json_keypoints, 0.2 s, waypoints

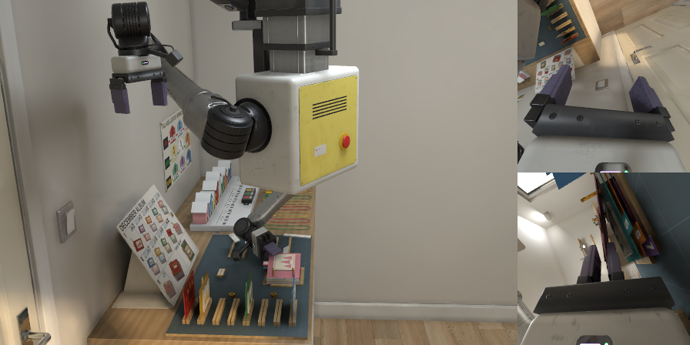R 260 -214 67, -94 27 -21, 15 -24 -96, 14. L 140 391 671, -3 -1 -100, -1 100 -1, 94. Base. Camera -829 1178 855, 61 -74 -27, -78 -63 -3
{"right": {"points": [372.6, -246.3, 92.3, 257.3, -210.1, 83.5, 262.2, -218.1, 51.0]}, "left": {"points": [143.3, 392.5, 791.0, 139.3, 447.7, 670.2, 140.2, 333.7, 671.9]}, "base": [0.0, 0.0, 0.000]}

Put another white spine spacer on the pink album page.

{"right": {"points": [406.0, -284.2, 94.7, 289.3, -246.2, 94.0, 297.2, -258.1, 44.2]}, "left": {"points": [143.7, 393.2, 790.3, 139.7, 448.4, 669.5, 140.6, 334.4, 671.2]}}
